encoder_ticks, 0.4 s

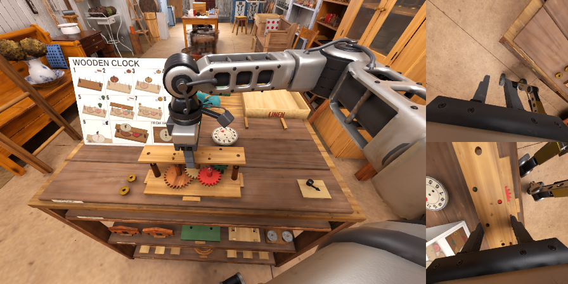R joints 90 33 -89 109 -90 91 11, 398 -91 137, 0 0 -100, -91 42 0, 56. L joints 94 74 -84 101 -87 99 -151, 414 391 188, 0 0 -100, 4 -100 0, 32. Torso joints 430. Base. Head -23 45. Camera 115 -31 465, 65 -27 -71, -39 -92 0
3069,2419,1033,3291,1023,3080,2178,56,3114,2890,1088,3194,1057,3171,333,32,430,0,0,2048,1789,2559

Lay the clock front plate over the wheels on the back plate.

3069,2417,1011,3287,1017,3059,2182,46,3114,2890,1088,3194,1057,3171,333,32,430,0,0,2048,1791,2560
